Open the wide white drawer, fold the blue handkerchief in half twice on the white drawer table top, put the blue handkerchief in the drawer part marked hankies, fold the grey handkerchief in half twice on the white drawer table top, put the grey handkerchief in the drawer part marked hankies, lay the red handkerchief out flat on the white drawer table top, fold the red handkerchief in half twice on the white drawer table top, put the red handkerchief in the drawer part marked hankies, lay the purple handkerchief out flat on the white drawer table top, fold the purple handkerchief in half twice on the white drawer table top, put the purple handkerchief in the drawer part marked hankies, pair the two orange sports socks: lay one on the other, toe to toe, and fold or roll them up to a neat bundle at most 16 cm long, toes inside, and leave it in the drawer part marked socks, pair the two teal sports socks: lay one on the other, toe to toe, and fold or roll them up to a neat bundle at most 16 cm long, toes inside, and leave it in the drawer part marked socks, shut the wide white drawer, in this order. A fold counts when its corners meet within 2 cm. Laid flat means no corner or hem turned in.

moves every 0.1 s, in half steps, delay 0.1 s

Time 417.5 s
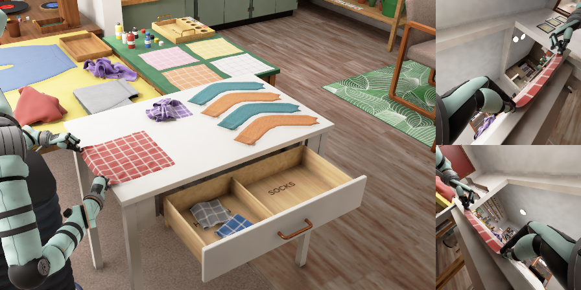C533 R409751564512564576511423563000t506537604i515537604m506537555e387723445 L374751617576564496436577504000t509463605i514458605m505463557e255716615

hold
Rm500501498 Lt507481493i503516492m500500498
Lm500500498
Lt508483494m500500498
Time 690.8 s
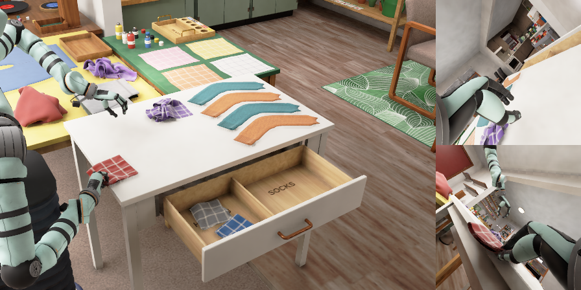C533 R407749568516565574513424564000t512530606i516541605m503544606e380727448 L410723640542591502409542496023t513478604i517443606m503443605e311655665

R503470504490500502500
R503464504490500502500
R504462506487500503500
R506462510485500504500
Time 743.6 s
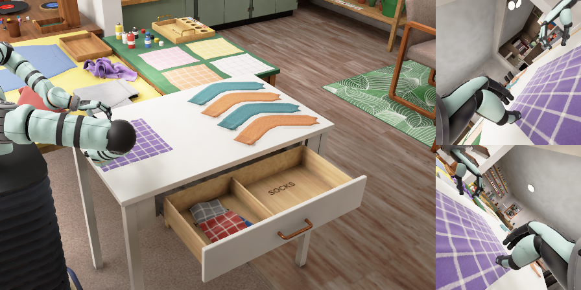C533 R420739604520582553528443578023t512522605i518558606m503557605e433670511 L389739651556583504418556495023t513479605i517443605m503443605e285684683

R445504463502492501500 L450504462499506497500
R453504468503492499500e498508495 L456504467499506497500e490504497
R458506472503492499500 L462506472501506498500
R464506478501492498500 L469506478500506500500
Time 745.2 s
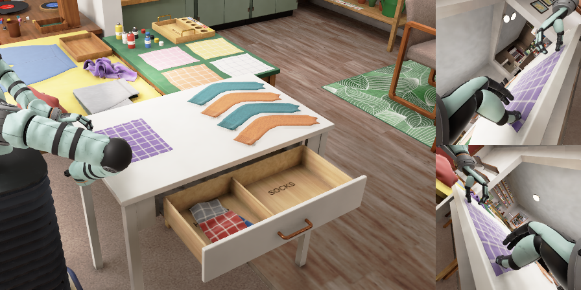C533 R405747595513581557518441579022t512523605i518558606m503557605e431679505 L375746641558581499419558502023t513479605i517443605m503443605e276689679

hold
Rt501497500
Lt500502500
Rt501496500
hold
Rt501496501 Lt500503500
Rt501495501
R497504496 L497502496
R490504493 L490502493
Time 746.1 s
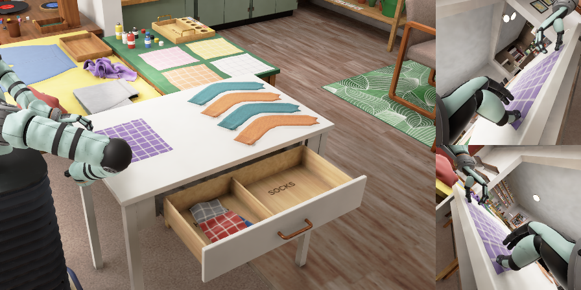C533 R405747594513581557518441579022t513523604i518558606m503557605e431679505 L375747641558581499419558502022t513478604i517443605m503443605e275690679

R482502487t500494501 L481502488t499503501
R477502484 L478502487e506502501
R476504486 L479502485e508502502
R478504487t501494501 L479504485t500504501e504504500
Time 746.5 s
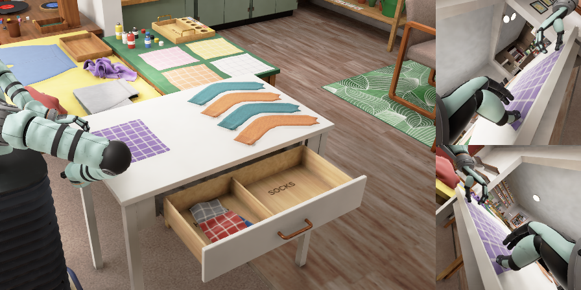C533 R402747592513581557518441579022t513523604i518558606m503557605e431680504 L372747639558581499419558502022t512478604i517443605m503443605e274690679

R480504486t501493501 L479504488e503504499
R487504489 L487502491e507504499
Le513504502
R495504497t501492501 Lt501505500
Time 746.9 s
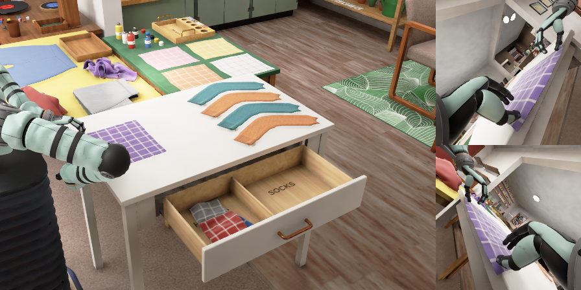C533 R399747590513581557518441579022t513523604i518558606m503557605e430682503 L369747637558581499419558502022t512478605i517443605m503443605e272689678

L498504499
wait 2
R495490497 L497488496
R495474497t501491502 L496474496t501504501
R495466497t500497501 L496468496t500500501
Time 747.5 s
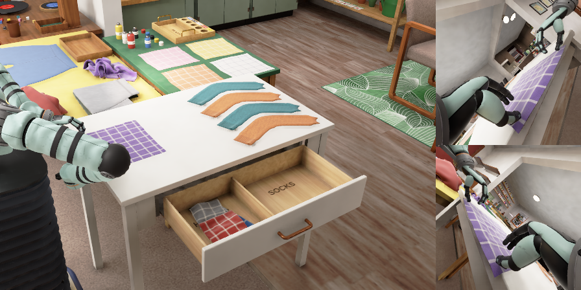C533 R399746590513581557518442579026t513519605i518558606m503557605e430681503 L369746637558581499419558502025t513480604i517443605m503443605e272689679

R495470497t499504500 L496470498t500497500
R495482497t499506499 L496482498
hold
Rt500503499
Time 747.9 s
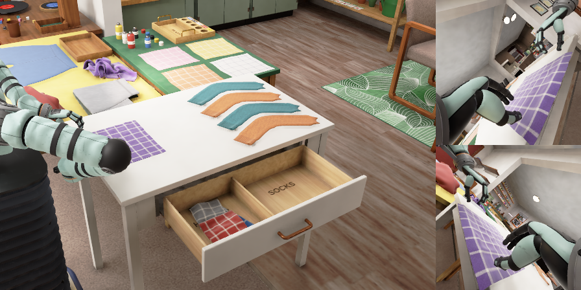C533 R398740590513581557518441579026t513519605i518558606m503557605e431677502 L368740637558581499419558502024t513480605i517443605m503443605e271685680

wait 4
R495502497
hold
hold
R496502498
hold
Rt500497500i500502500m500503500 L496500498501500498500t500503500i500497500m500497500
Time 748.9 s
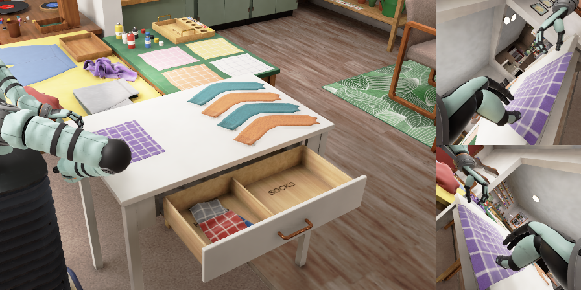C533 R398740590513581557518441579023t513522604i518558606m503557605e431678502 L368740637558581499419558502023t513479605i517443605m503443605e271685680

R496498496507500499500t500491500i500508500m500508500 L495498497499500493500t500508500i500491500m500491500
R494492490515498496500t500491500i500509500m500509500 L491494500498502486500t500509500i500491500m500491500
R493492483521496495500 L484494501500504478500e490510493
R491498478525496495500 L476498499500504473500t500503500
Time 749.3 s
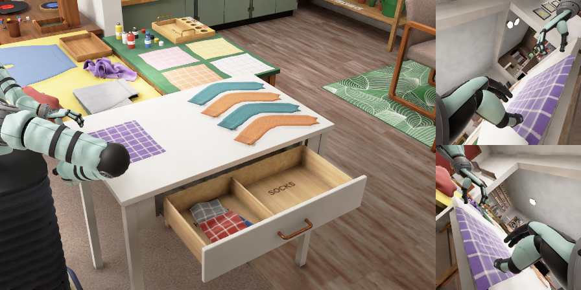C533 R398738589514576563516436575038t513514604i518565606m503565605e430679500 L367738637564576498424565502039t513486605i518435605m503435605e268685679

R490506470522496496500 L467506499500502478500
R489514463517498497500 L462514499499502484500
R490524462513498497500 L462526499499502488500
R492532467 L466534501499502493500
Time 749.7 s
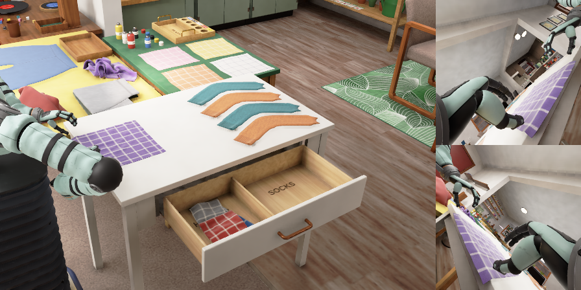C533 R396740582515565574513424564042t513512604i518567606m503567605e426686490 L360740637576565496435576503042t513488605i518434605m503433605e261687675

R495536479503500499500 L480536499
R496536494 L494534499501500498500
R499536502e504514529 L501534498
R498534504 L504536497
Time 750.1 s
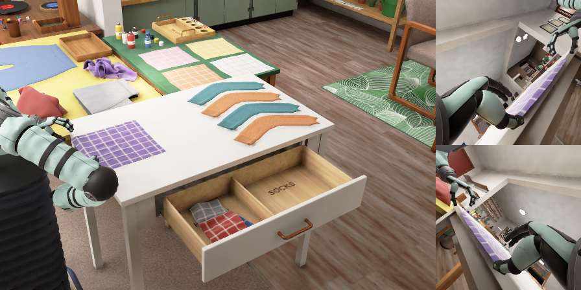C533 R396748580515564575512423563042t513512604i518567606m503567605e424691490 L358748637577564495437577504042t513488605i518434605m503433605e261692673

R498528504 L504530497
R498522504 L504520497
L501510498
hold
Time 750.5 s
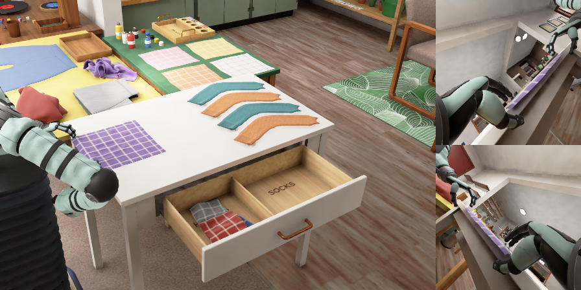C533 R396752581515564575512423563042t513512604i518567606m503567605e423694492 L359752637577564495436577504042t513488605i518434605m503433605e262695672

L498502499
hold
R498502499
hold
R498500504 L504500497
R501498516 L515498496
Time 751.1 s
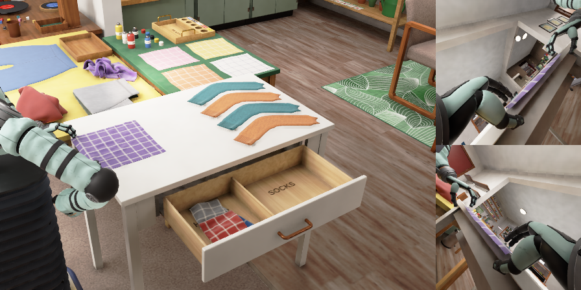C533 R396752581515564575512423563042t513512604i518567606m503567605e423694492 L359752637577564496436577504042t513488605i518434605m503433605e262696672

R504498524 L524496496
R505496527 L526496497
R502496519 L519496498
R499498506 L508498497
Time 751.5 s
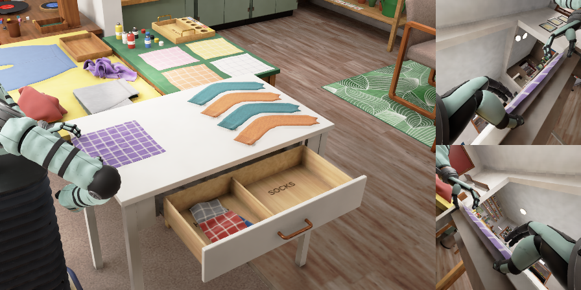C533 R397752587515564575512423563042t513512604i518567606m503567605e424694495 L364752637577564495436577503042t513488605i518434605m503433605e265697672

hold
hold
R496502498
R496502498t500506500i500495500m500495500 L496502498t500494500i500505500m500505500
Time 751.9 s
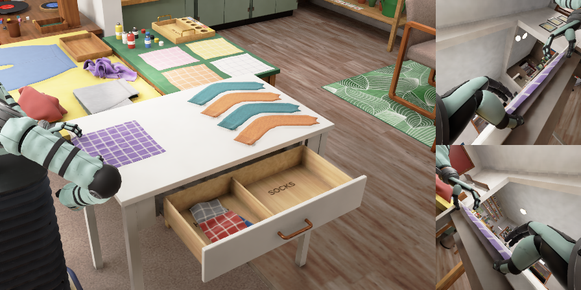C533 R397751587515564575512423563042t513512604i518567606m503567605e424694496 L365751637577564496436577504042t513488605i518434605m503433605e265698672

R497500496 L496500500501498503500
R496500494i500494500m500495500 L494500499t500494500i500505500m500505500
R496500491t500504500i500494500m500494500 L492500498500500500500t500495500i500505500m500505500
Rt500504500i500494500m500494500 L492500498t500496500i500505500m500505500
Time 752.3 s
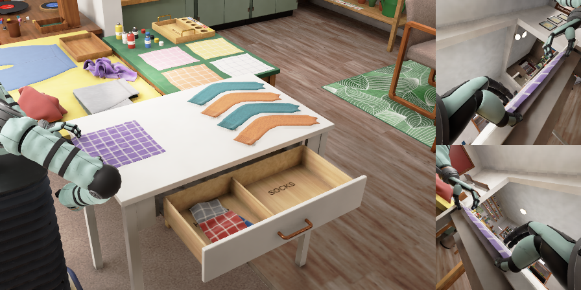C533 R397751586515564575512423563030t513518604i518560606m503561606e424694495 L364751637576565496435576503030t513482605i517440605m503439605e265697672

R496500494i500493500m500494500 L494500499t500496500i500505500m500505500
R496500494t500504500i500493500m500494500 L495500497t500495500i500505500m500505500
R496500494t500504500i500493500m500494500 L495498497t500495500i500505500m500505500
R496500494t500504500i500493500m500494500 L494498499t500495500i500505500m500505500
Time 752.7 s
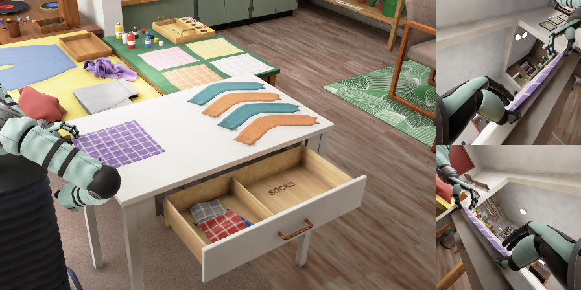C533 R397751586515564575512423563017t513522604i518552606m503553606e424694495 L363751637576565496435576503018t513476605i517446605m503446605e264697672

R497500492t500504500i500493500m500494500 L494500499t500495500i500506500m500505500
R496500494t500504500i500493499m500494499 L494500499t500495500i500506500m500505500
R496500494t500505500i500492499m500494500 L492500498t500495500i500506500m500505500
R495500493t500505500i500494499m500494500 Lt500495500i500506500m500505500e516498508
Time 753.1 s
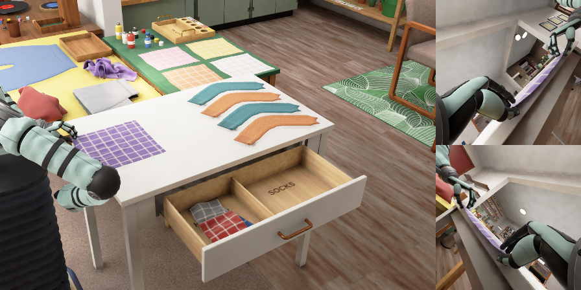C533 R397751585515564575512423563007t513526605i518545606m503547605e424693494 L362750637576565496435576503008t513471605i517452606m503451605e264696672

R495500493t500505500i500495499m500495500 L495500497t499495500i500506500m500505500
R496500494t500505500i500496499m500494500 L495500497t499494500i500507499m500505500
Rt500506500m500494499 Lt500494500i500506498m500505500
Rt500507500 Lt500493499m500506500
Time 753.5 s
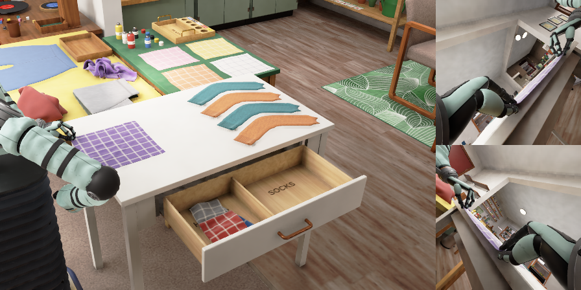C533 R396750584515564575512423563000t513530605i518541605m503543607e424693493 L361750637576565496436576503000t513467606i518457606m503456606e264695673

Rt500508499m501497498 Lm500502499
Rt500509499 Lt501487495i499508497m501504497
Rt501511497i498493498m501493497 Lt502480492i498512495m501506496
Rt502516494i498489495m501491496 Lt502479491i498513494m501507496
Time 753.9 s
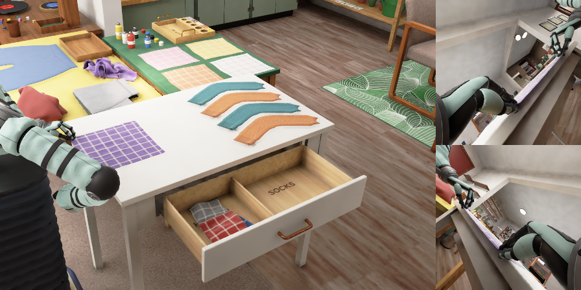C533 R396750584515564575512423563000t512533606i519542605m503543607e424693493 L361750637576565496436576503000t512466606i518458606m503457606e264695673

R498502499t502522491i497486493m501489495
hold
Ri496491495 Lt502480492
hold
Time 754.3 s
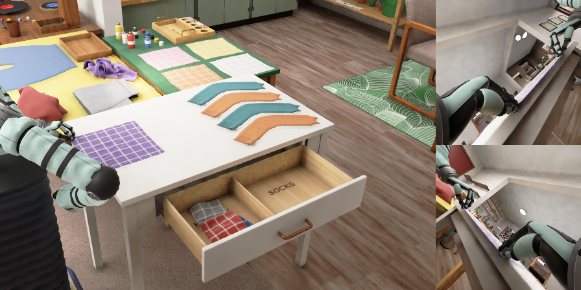C533 R396750584515564575512423563000t512536605i520539604m501542607e424693493 L361750637576564496436576503000t513466605i520458605m503457606e264695673

hold
Ri496489495
R501498498497500501500 L500494500501500503500
R503488499496500504500 L499484502497500505500
R504474500494502508500 L503472504496498507500
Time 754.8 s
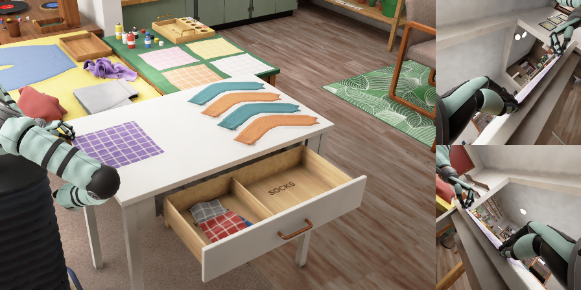C533 R396749584514565575513424564000t512537605i519540605m502540606e424692493 L362749637575566496435576503000t513465605i520458605m504458605e264695673

R508462502493502510500i497488494 L507460504496498509500
R513458504490502511500e523442516 L513456506494498513500
R516458508489502513500e525436521 L517458511492498516500
R521460512488502514500 L520460514491498518500
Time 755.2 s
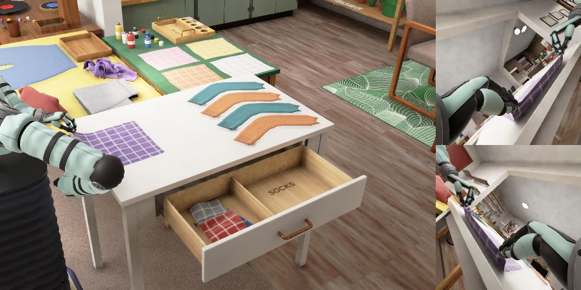C533 R399741585510571570520430568000t512537605i519540605m502539606e428684493 L364741639569572494428570498000t513465605i520458605m504458605e263688676

R525464517487502516500 L525462517491498518500
R529466519487502516500 L530464517491498518500
R529466519488502514500 L531466518491498518500
R529466519487502513500 L530466520493498519500
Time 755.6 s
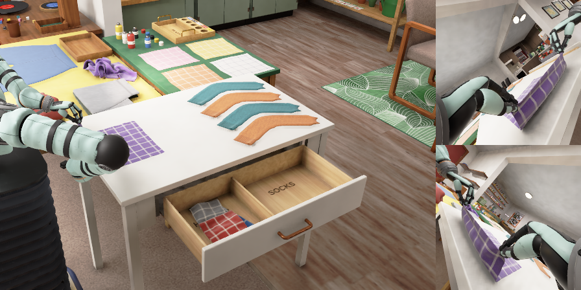C533 R405733589502578563529440574000t512537605i519540605m502539606e431671496 L370733643559580490419559493000t513465605i520458605m504458605e268679680

R530468520486502515500 L530466520492498521500
R532470521485502517500 L530470521492498521500
R532472521485504517500 L533472523492498521500
R534476521485504517500 L536478522489498521500
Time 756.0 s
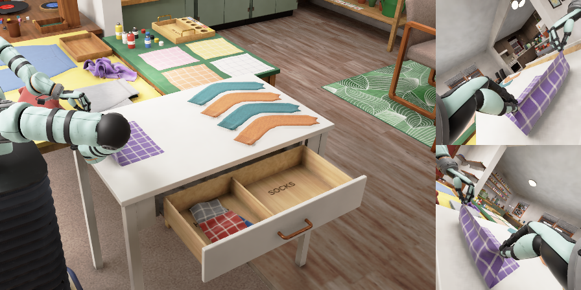C533 R413726595492585553538454580000t512537605i519541605m502539606e433653500 L379725648545588485411543487000t513465605i520458605m504458605e278666685

R535484524485502517500 L536484522488498523500
R537490525482502518500 L538490523490498524500
R538492526482502518500 L539494524490498524500e588446503
R539496524484502519500e500474549 L539498524490498524500
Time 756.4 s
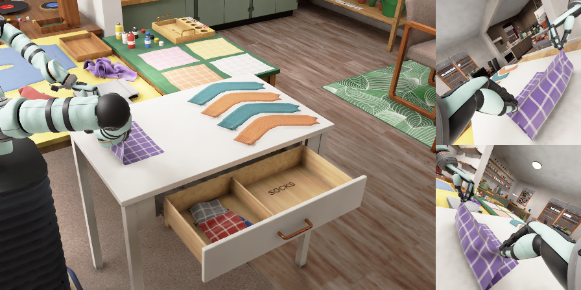C533 R421723599482588543544468584000t512537605i519541605m502539606e432646504 L386723653531593478405528484000t513465605i520458605m504458605e286658686

R539502524485500517500 L538502523490500524500
R538508523483500516500 L537510521491500522500
R536516522483502516500 L536520518491498522500
R534524521486502515500 L532528516491498522500
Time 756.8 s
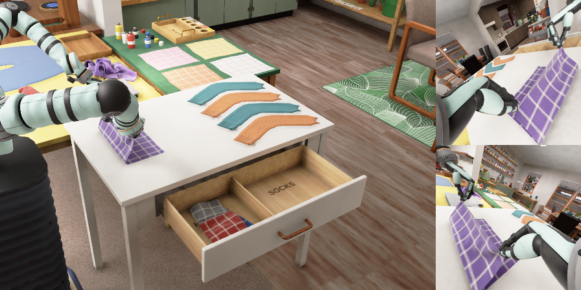C533 R430725606468590531548488587000t512537605i519541605m502539606e431640515 L396725659512594469402507482000t514465605i520458605m504458605e307642683

R530528520487500513500 L530530517493500519500
R528532516487500512500e506554541 L529530519496498516500
R526534515490500511500e507568535 L527532518497498514500e628490432
R524538514491502509500e506576532 L524536514497500514500e597526452
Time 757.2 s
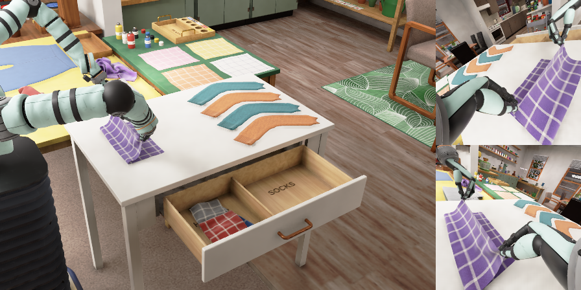C533 R437731610459588523549500587000t512537605i519541605m502539606e432644520 L402730663502594465402495482000t514465605i520458605m504459605e325632675

R523536516491502509500e504582533 L520542514496500516500e582548465
R523536516492500507500e499584533 L519542516496498513500e571560470
R523532516494500504500e495584533 L521536515497498510500e559564476
R523532516496500503500e491586536 L522536518499500506500
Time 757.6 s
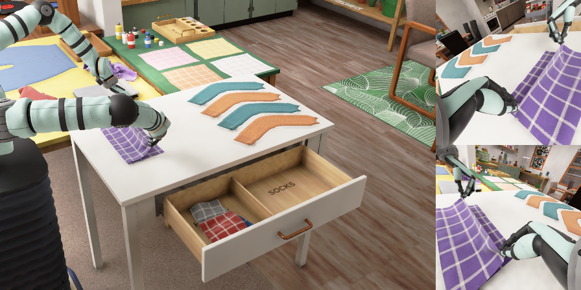C533 R443739614453587517548509587000t512538605i519541605m502539606e433656524 L408738667492592462403485482000t514465605i520458605m504459605e338637668

R523532516496500503500e486588542 L522534518498500504500
R520526514496500503500e481582542 L520528514498498504500
R514518507e480566539 L513520511
R505510503e482550536 L504512504500500500500
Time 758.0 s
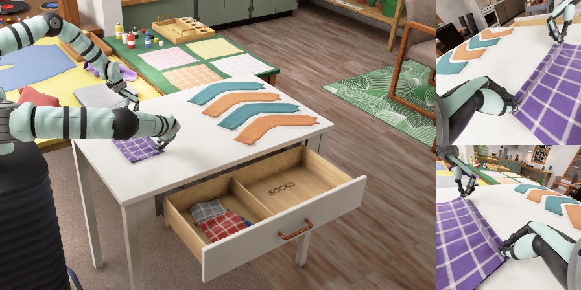C533 R449746618450586514548514587000t512538605i519541605m502539606e431668529 L414745671489591460404480482000t514465605i520458605m504459605e345646665

R498502499 L497504501
hold
hold
hold
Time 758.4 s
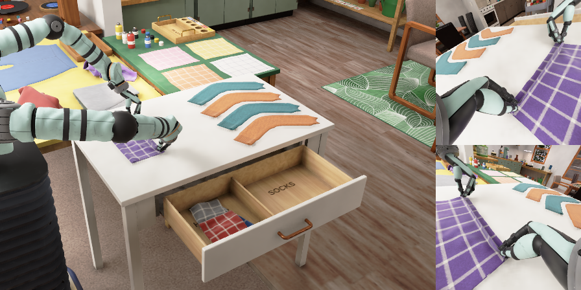C533 R449747618450586515548513587000t512538605i519541605m502539606e431672530 L415746671489591460403480483000t514465605i520458605m504459605e346649665

R495496497t502516493i497488494m502494496 Lt501482493i497512495e513538493
R495494497t502507497i499496498m501500498 L494498499t500491496i497505498m500499499
R495492497t501493500i499507501m501511500e489532521 L491496500t499505499i497493500m500490500e512534495
Rt500486500i498513500m500514500e489534521 Lt499513499i496486500m500489500e512534495
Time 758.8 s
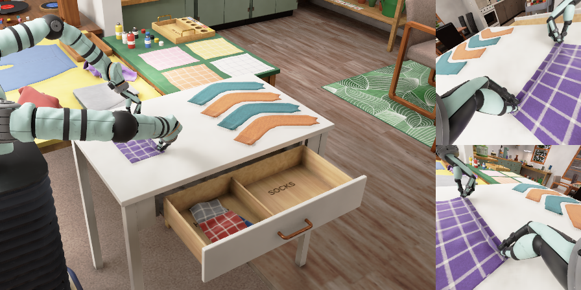C533 R450746618451586515548513587000t512538604i520542605m502540605e431671530 L415746671489591460403480483000t513464605i521458606m504457605e346649665

R494496495t501482501i499513500m501513500 Lt500514499i499483500m500486500
R493496496500500500500t500487500i499512499m501510500 Lt500511500i499489500m500492501
Rt500494500i499506500 Lt500505500i499496500
Rt500499500i499502500m500503500 L495500497
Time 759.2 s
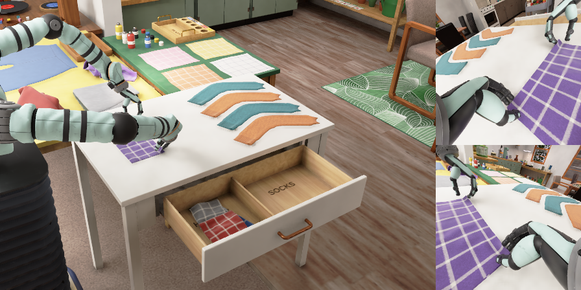C533 R449746618450585515548513587021t513522605i518556605m503555605e431672529 L415745672489591460403480483023t513478604i518442605m503443605e345649666

Li500501500
R496498496i500499500
R498498499 L497500501t500499501
R504496502 L503498504e520544487
R506494505e481538538 L506496505t500499500e520548487
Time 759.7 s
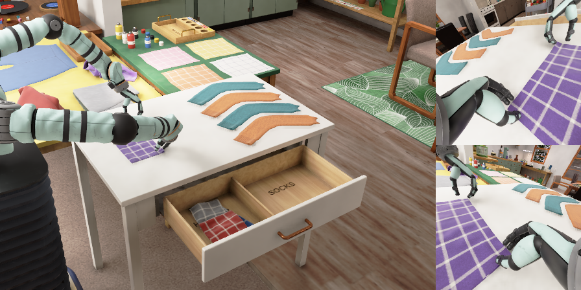C533 R450746618450585515548513587023t513522605i518557605m503557605e431673529 L415745672489591460403481483023t513479604i518443605m503443606e345649666

R506492505e480540539 L506496505e521546486
R505488503502502496500e484532532 L504492504504500497500e516540490
R504482502504502491500e488522525 L503484504506500492500e509530496
R500478500506500487500e491516518 L499482502507498490500e503522499
